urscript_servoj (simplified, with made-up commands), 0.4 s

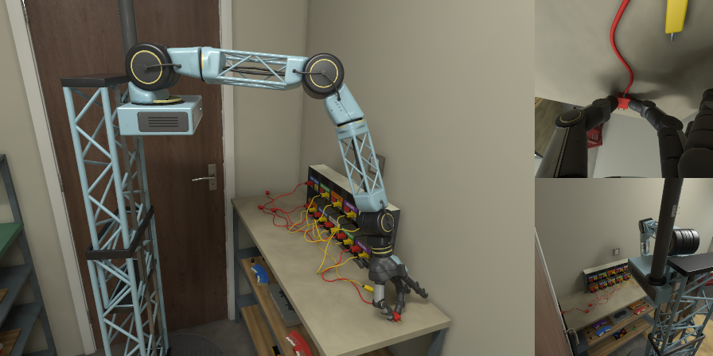R joints 10 87 -14 74 -36 6 -3, 766 -319 24, 18 -33 -93, 87 50 -1, 15, tips 0 -21 175, 30 125 157, 0 17 177, -30 123 159. Torso joints 952. Base. Camera 285 -1076 737, 11 94 -34, 99 -11 2
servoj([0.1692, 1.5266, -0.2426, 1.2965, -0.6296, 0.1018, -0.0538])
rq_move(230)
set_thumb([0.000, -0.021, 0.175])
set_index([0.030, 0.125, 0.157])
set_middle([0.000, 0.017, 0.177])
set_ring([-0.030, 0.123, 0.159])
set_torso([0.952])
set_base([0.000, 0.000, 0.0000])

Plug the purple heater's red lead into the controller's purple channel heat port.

servoj([0.1531, 1.5072, -0.2712, 1.3553, -0.6230, 0.0564, -0.0422])
rq_move(255)
set_thumb([0.000, 0.004, 0.163])
set_middle([0.000, -0.018, 0.158])
set_ring([-0.030, 0.124, 0.158])
set_base([0.000, 0.000, -0.0003])
